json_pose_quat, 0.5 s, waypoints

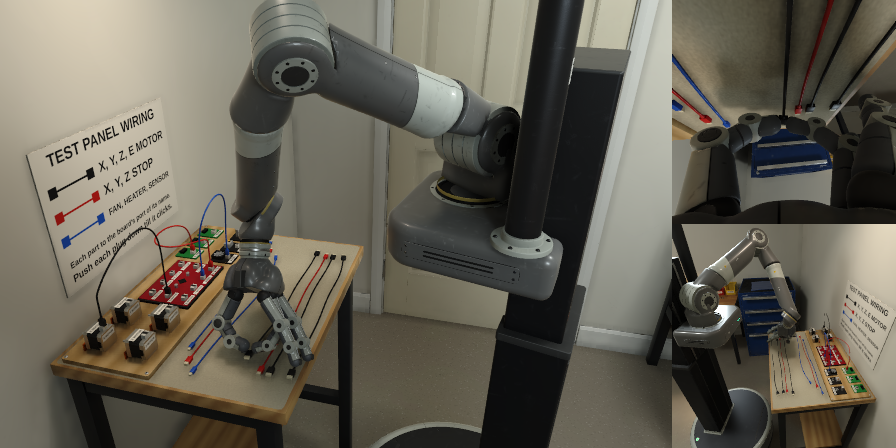R 368 291 30, -22 48 -85, -97 -22 12, 5, tips 0 -16 158, 30 103 172, 0 12 160, -30 103 172. Base. Camera -155 898 694, 43 -78 -45, -88 -48 -1
{"arm": {"position": [0.368, 0.291, 0.030], "rotation": [0.120, -0.741, 0.613, 0.246], "gripper": 0.005, "thumb": [0.000, -0.016, 0.158], "index": [0.030, 0.103, 0.172], "middle": [0.000, 0.012, 0.160], "ring": [-0.030, 0.103, 0.172]}, "base": [0.000, 0.000, 0.000]}

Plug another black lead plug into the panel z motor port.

{"arm": {"position": [0.368, 0.292, 0.035], "rotation": [0.120, -0.743, 0.613, 0.242], "gripper": 0.000, "thumb": [0.000, -0.011, 0.155], "index": [0.030, 0.095, 0.176], "middle": [0.000, 0.004, 0.156], "ring": [-0.030, 0.095, 0.176]}}
